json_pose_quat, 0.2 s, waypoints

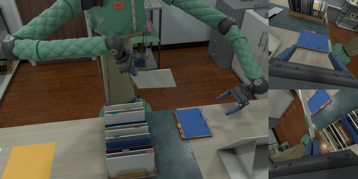R 655 -149 343, -9 45 -89, 78 -52 -34, 3. L 856 282 128, -23 -81 -54, -96 27 0, 110. Base. Camera 1576 -504 1012, -74 28 -62, 38 92 -3
{"right": {"position": [0.655, -0.149, 0.343], "rotation": [0.228, -0.869, -0.435, -0.065], "gripper": 0.003}, "left": {"position": [0.856, 0.282, 0.128], "rotation": [0.382, 0.532, -0.698, 0.289], "gripper": 0.110}, "base": [0.000, 0.000, 0.000]}

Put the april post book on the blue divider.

{"right": {"position": [0.658, -0.120, 0.328], "rotation": [0.290, -0.876, -0.377, -0.076], "gripper": 0.000}, "left": {"position": [0.857, 0.282, 0.127]}}
